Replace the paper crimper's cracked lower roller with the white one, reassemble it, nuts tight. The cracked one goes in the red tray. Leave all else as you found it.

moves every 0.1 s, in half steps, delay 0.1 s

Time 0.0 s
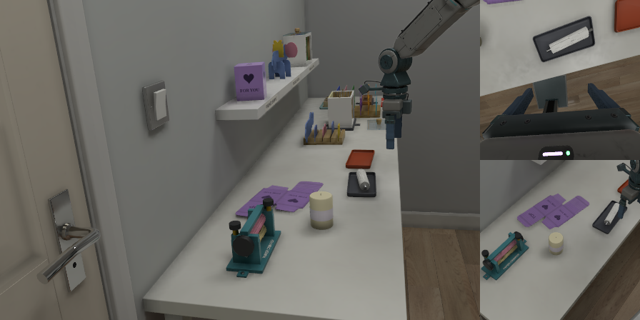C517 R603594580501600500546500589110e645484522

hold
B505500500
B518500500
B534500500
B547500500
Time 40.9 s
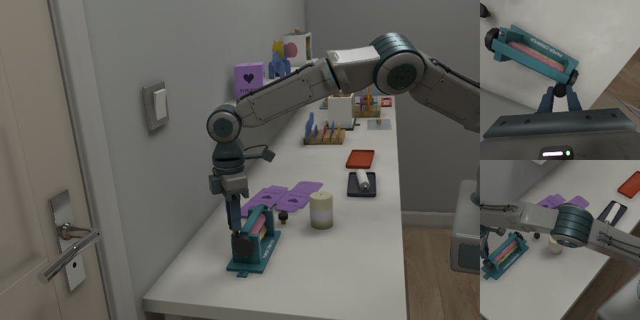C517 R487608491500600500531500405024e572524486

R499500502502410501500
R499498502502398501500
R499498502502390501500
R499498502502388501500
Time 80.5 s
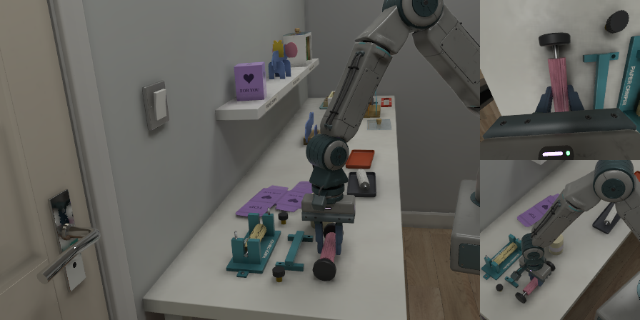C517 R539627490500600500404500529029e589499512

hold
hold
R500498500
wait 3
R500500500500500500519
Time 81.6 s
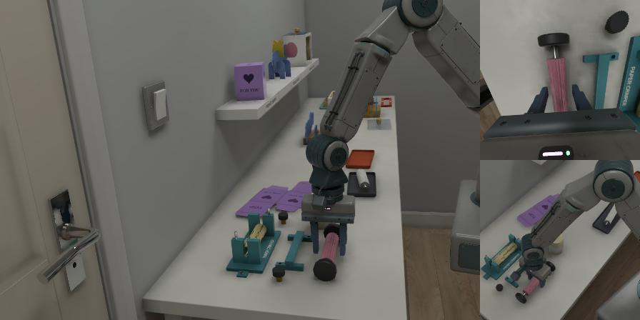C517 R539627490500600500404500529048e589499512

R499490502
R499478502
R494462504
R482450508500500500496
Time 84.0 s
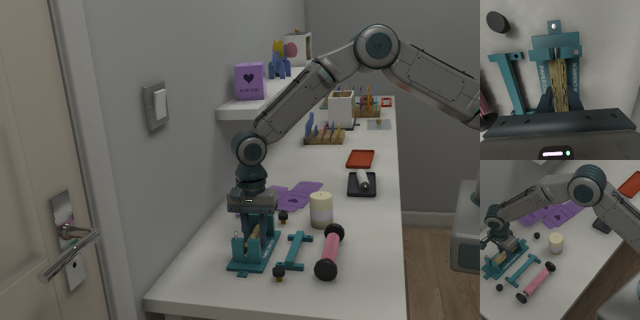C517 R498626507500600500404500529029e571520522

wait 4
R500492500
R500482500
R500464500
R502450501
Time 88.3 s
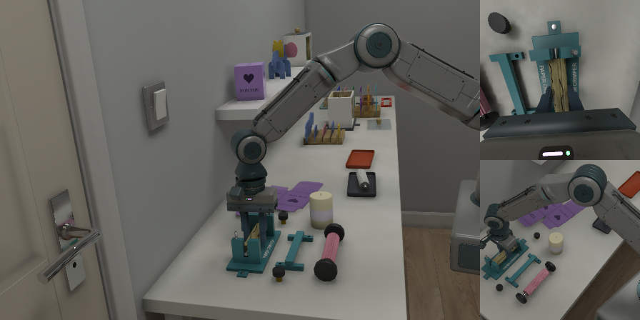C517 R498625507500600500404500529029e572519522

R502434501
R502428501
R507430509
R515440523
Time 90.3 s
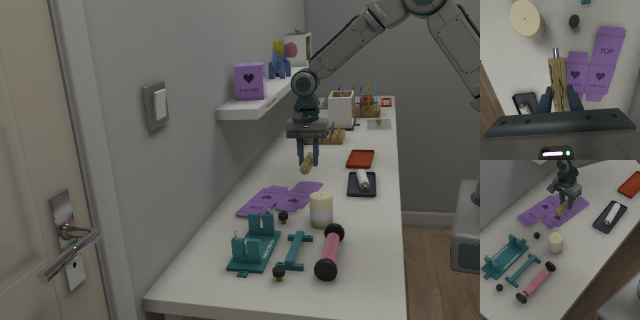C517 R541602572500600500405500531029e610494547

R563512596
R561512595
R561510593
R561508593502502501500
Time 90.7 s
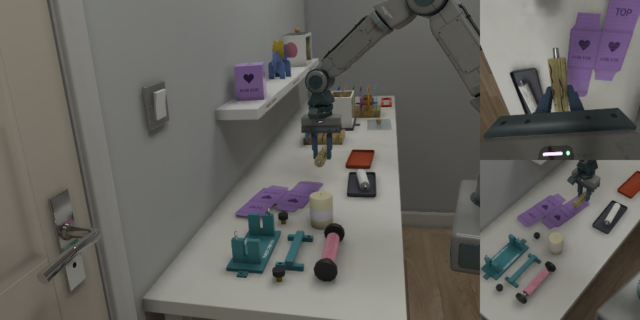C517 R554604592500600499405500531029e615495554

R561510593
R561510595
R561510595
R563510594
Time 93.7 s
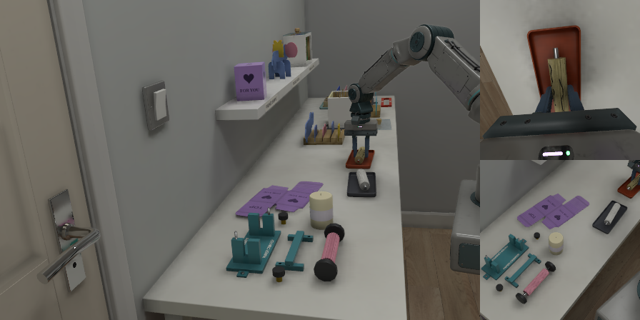C517 R599629662500600500406500535029e632526593

hold
R500500500501500498515
hold
hold
hold
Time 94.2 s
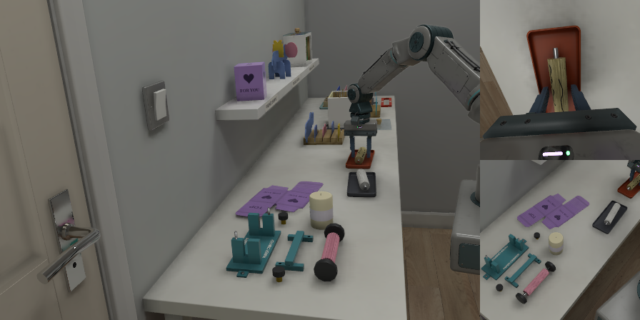C517 R599629662501600500406501535044e631526593

R501496498
R501488498
R500470500
R500450500
R497436490
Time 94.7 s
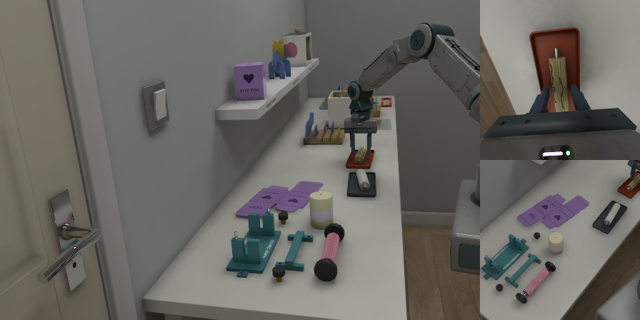C517 R599625662500600500406500535044e631525592

R496434477500498500500
R491446454500496500500
R485464432500494500500
R480482411499492502500
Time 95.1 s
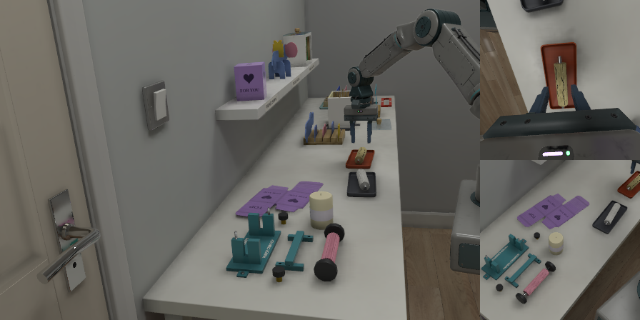C517 R598613656500600500406500533044e633516586

R476492397500490500500
R477498391500490500500
R475500390498488499500
R477500391498488499500
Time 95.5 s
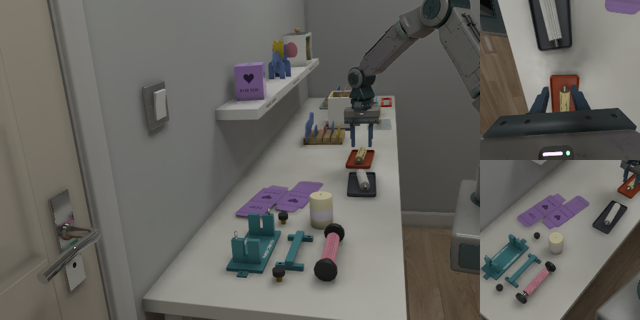C517 R593612635500600501404500527044e633504575

R477500391500490500500
R477500395500492500500
R479500407498492499500
R483500430498492499500
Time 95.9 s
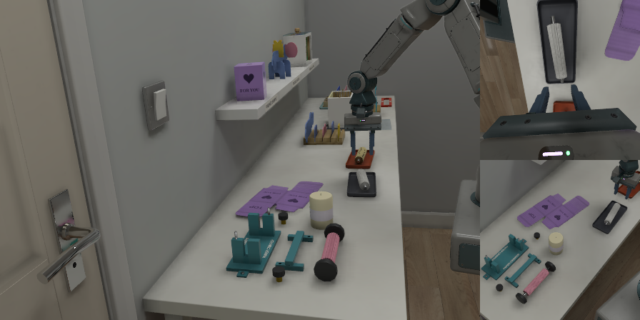C517 R588612613500600501402500520044e632495563

R490500453
R495500474
hold
hold
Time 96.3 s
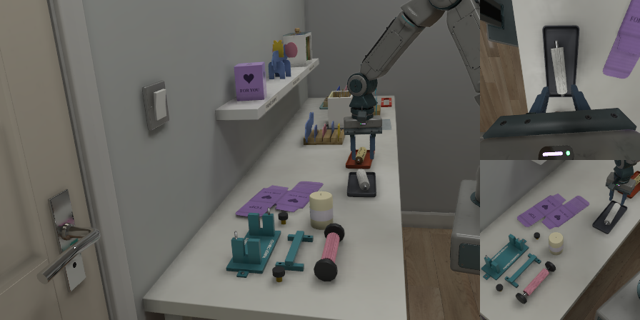C517 R586612604500600500401500517044e631492558

hold
hold
R500500500500498500500
hold
hold
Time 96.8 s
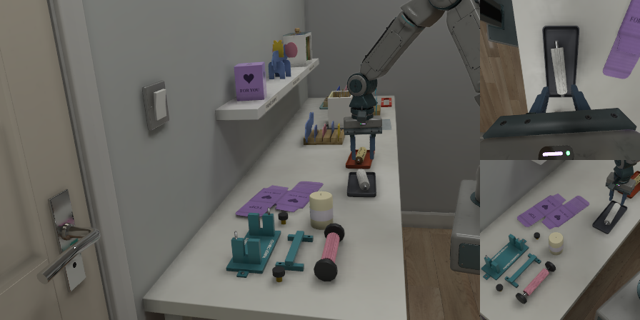C517 R586612604500600500401500517044e631492558

R501506498
R500514494
R498528489500498500500
R495540485500496500500
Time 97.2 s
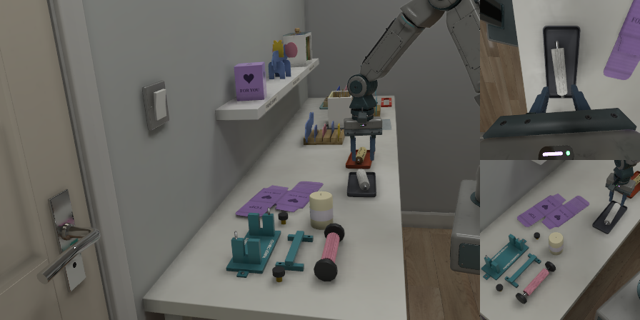C517 R586613604500600500401500516044e630492559

R494550487
R496554488500498500500
R498548493
R499538497
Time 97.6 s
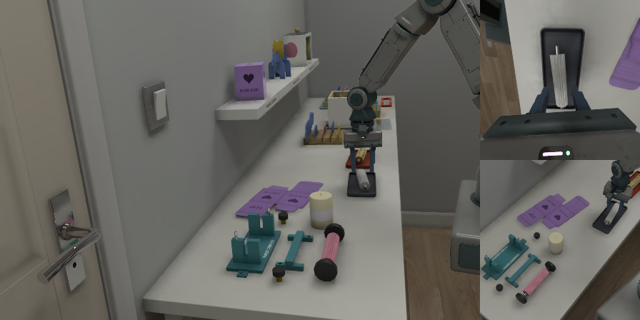C517 R585622601500600500401500514044e627496563

R500524500
R500516500
R500506500
hold
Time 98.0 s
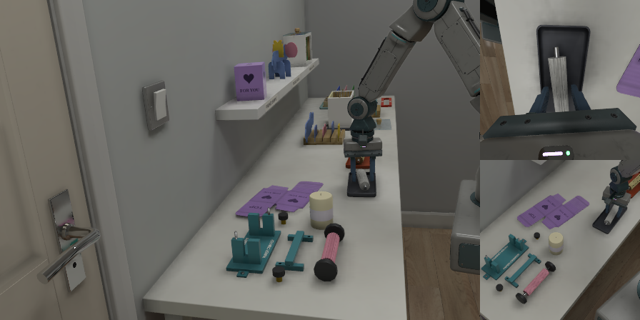C517 R585628601500600500401500514044e625499566

hold
R500500500500500500460
R500500500500500500460
R500500500500500500471
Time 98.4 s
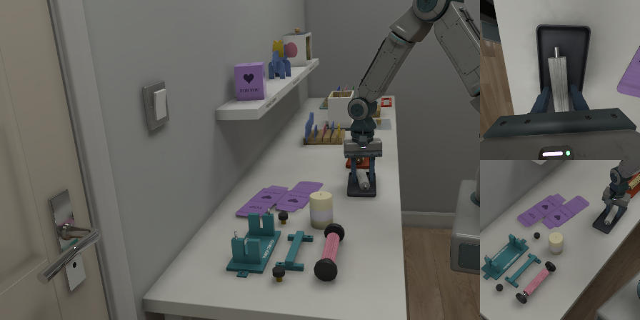C517 R585629601500600500401500514029e624499566

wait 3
R500492500
R500482500
R496466494e506482477
R490452488e508476467
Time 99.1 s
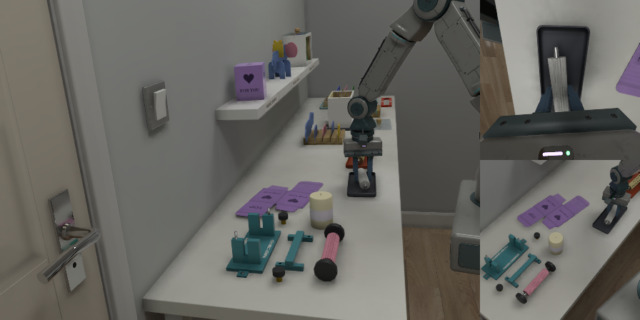C517 R585627601500600500401500514029e625498565

R476446472e505472459
R462446458499502502500e500474455
R445450441
R434456431500504500500
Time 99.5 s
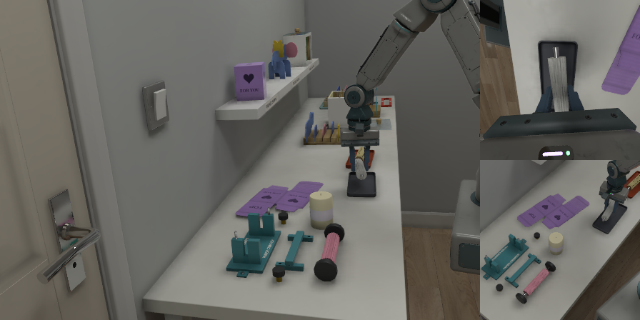C517 R581617596500600500401500515029e626493557

R430460425
R429464422498504499500
R429462422498504499500
R429464422500504500500
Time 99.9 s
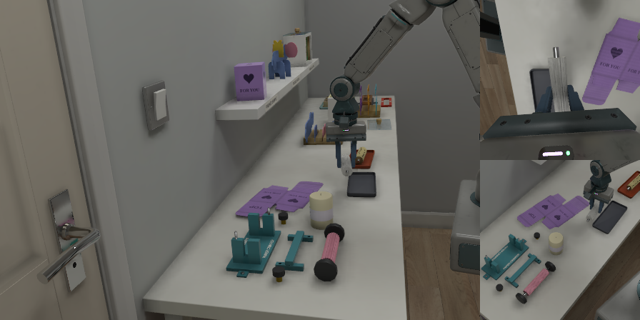C517 R567609581500600500401500517029e622489548

R429468422499504502500
R429474422499504502500
R427484422
R425492421500504500500
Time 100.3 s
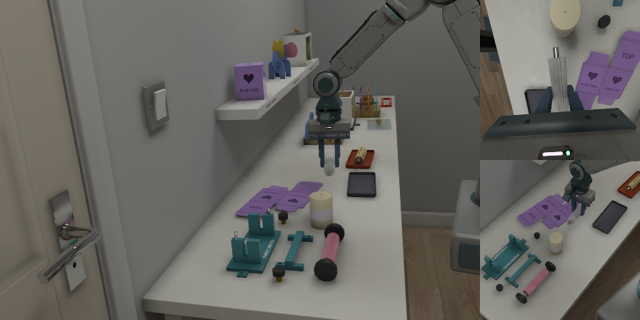C517 R552602565500600500402500520029e617488541

R424496418
R424498418500504500500
R426500419499504502500
R426500419499504502500
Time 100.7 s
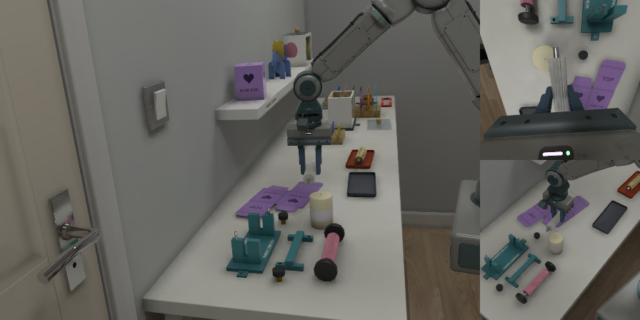C517 R536601548500600500403500522029e608492538

R426502419500504500500
R426504419500504500500
R426506419
R426508419499504502500
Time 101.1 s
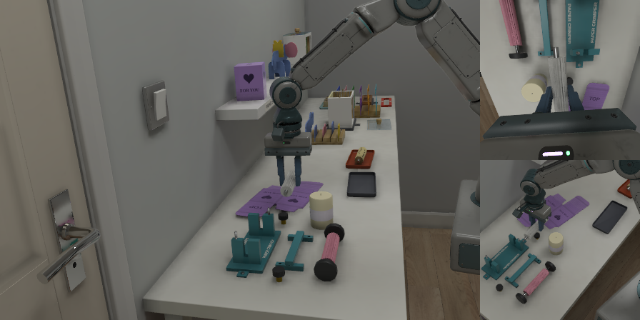C517 R521602531500600500403500525029e596497533

R425510421
R428512424498504499500
R440518433
R452524446499502502500
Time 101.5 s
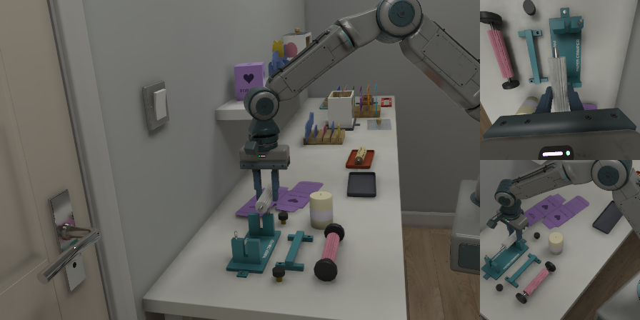C517 R505604515501600500404501528029e584506527

R469528467
R483528483
R495522496500502500500
R498512499
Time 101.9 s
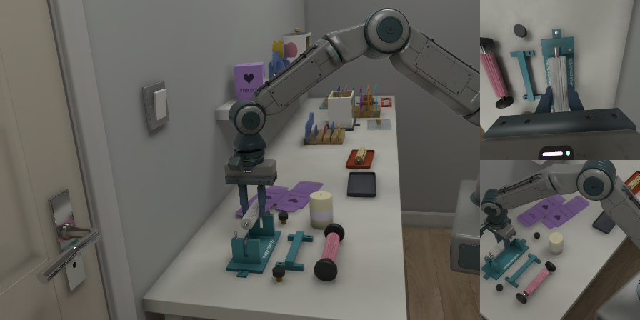C517 R498610507500600500404500528029e576513523

hold
hold
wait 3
R502502501500498500500
R502504501
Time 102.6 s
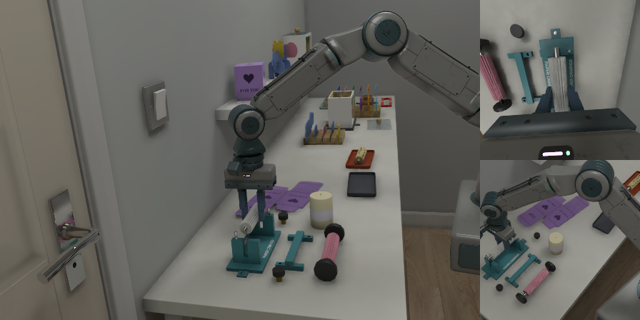C517 R498611507500600500404500529029e576514523

R500508500
R500510500
R500510500
R502510501
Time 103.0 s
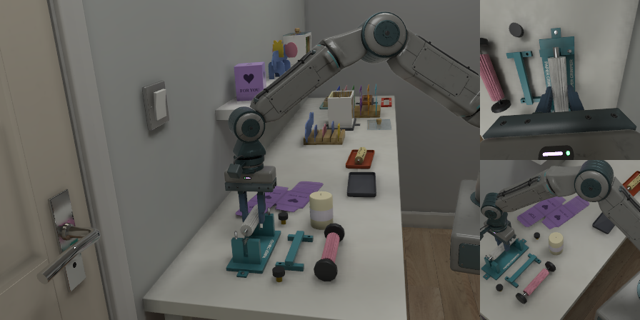C517 R498613507500600500404500528029e575514523

R502510501
R500510500
R500510500
R500510500
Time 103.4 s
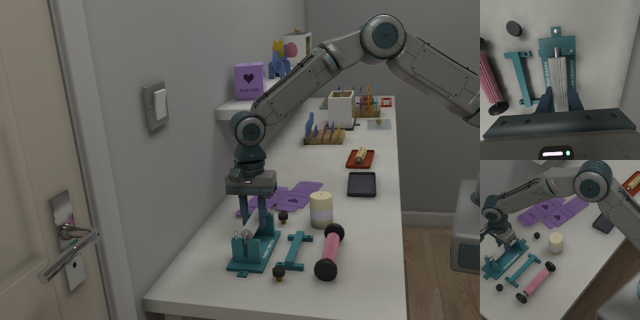C517 R498615507500600500404500529029e574515523

R500510500
R500510500
R500512500
R502512501
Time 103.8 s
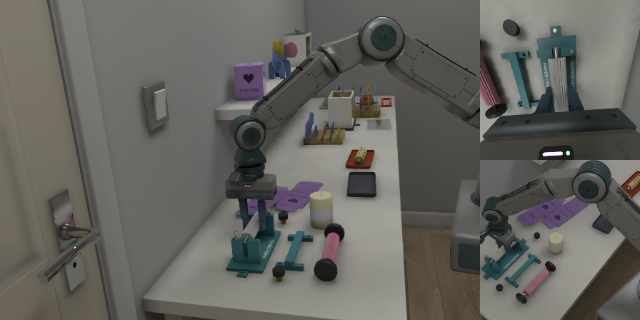C517 R498618507500600500404500529029e574516523

R502510501
R500510500
R500510500
R500510500
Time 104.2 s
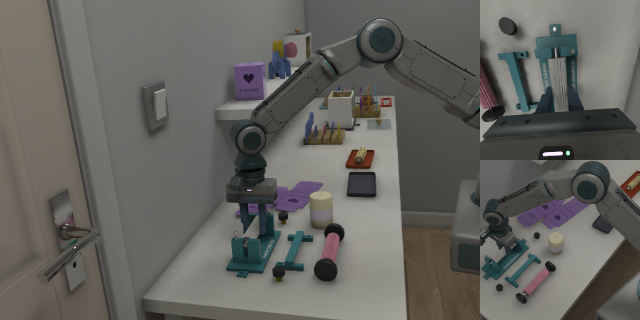C517 R498620507500600500404500529029e573517523

R500510500
R500510500
R500510500
R502510501
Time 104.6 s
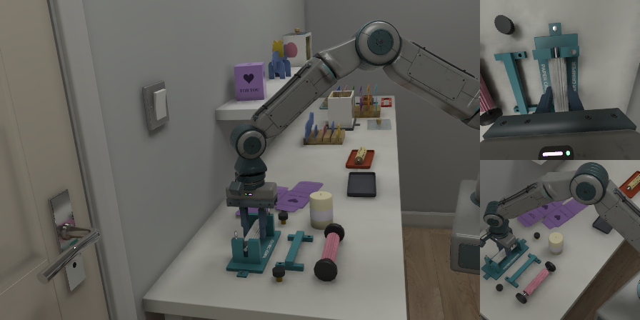C517 R498623507500600500404500528029e572519523

R502512501
R500512500
R500510500
R500508500
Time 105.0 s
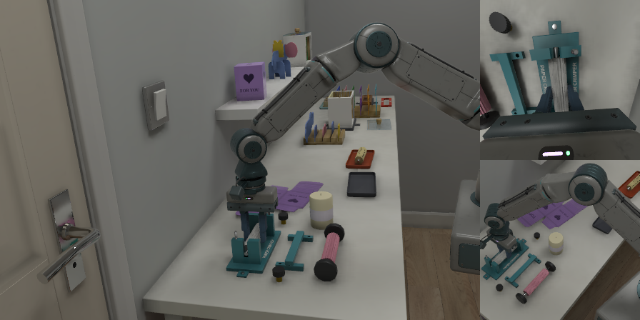C517 R498625507500600500404500529029e571520523

R502510501
R500514500
R500500500500500500500
hold
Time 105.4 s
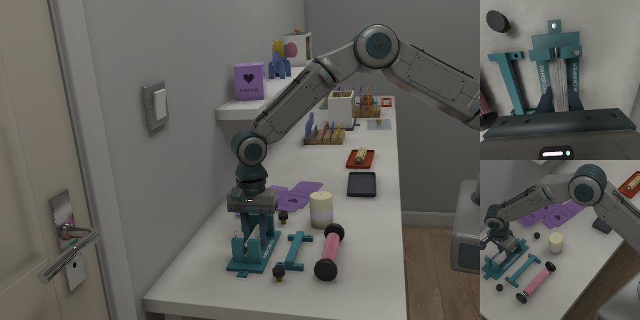C517 R498626507500600501404500528029e571520522

hold
hold
hold
hold
R500500500498500499515
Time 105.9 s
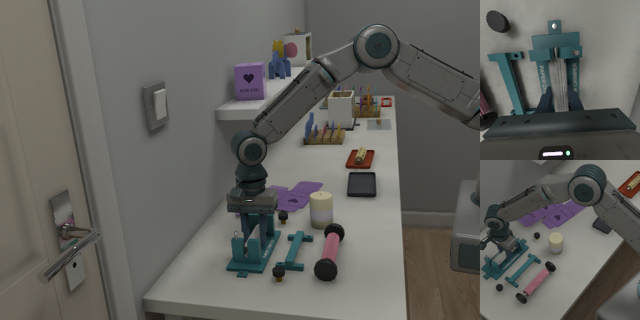C517 R498626507500600501404500528029e571520522

hold
hold
R502494501
R502486501
